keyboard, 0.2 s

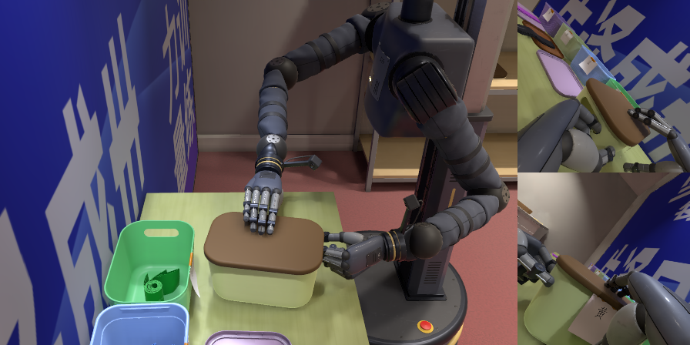R 25 724 851, -8 72 -69, -8 -70 -71, 96, tips 15 -10 124, 21 106 124, 4 107 125, -12 104 122, -28 103 103. L 118 728 822, -88 10 47, 47 1 88, 1, tips 15 -33 124, 16 -54 125, 7 -45 63, -10 -42 56, -22 -42 51. Camera 814, 0 56 83, 100 -1 0

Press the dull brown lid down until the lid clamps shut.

R> r4 x11 middle -1 -1 0 L> x1 thumb -1 12 4 index -1 -6 3
